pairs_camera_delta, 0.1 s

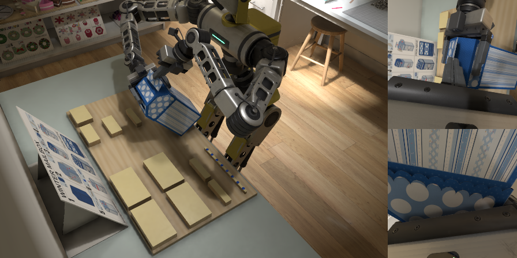R -140 -128 1267, 43 63 -64, 87 -48 10, 105. L -124 -181 1231, -66 45 61, 73 17 66, 0. Base. Camera 1018, 2 -72 -70

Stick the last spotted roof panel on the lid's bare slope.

R: position x=+0 y=+0 z=+0 rotation rx=-0.1 ry=-0.1 rz=+0.1 grip=-35 | L: position x=+0 y=+4 z=+6 rotation rx=-0.5 ry=-0.4 rz=-0.3 grip=+20 | base forward=+0 left=+0 turn_left=+0.0
